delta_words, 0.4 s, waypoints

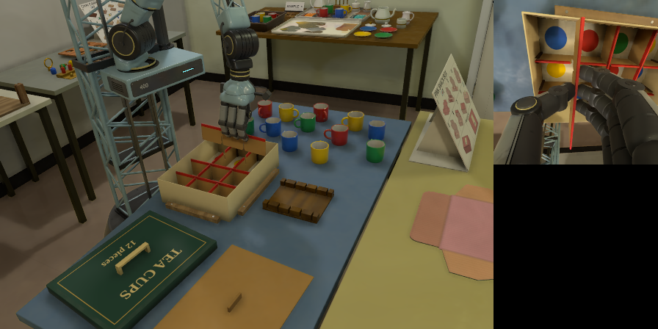R -75 615 1200, -11 99 -6, -45 -10 -89, 0, tips 0 -11 175, 30 10 178, 0 10 177, -30 9 178. Base. Camera 767, -4 52 85, 100 8 0

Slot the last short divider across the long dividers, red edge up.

R right 1 down 11 tipnear 1 tipright 2 open 1t500515493i500492496m500493498r500491496 B500500500
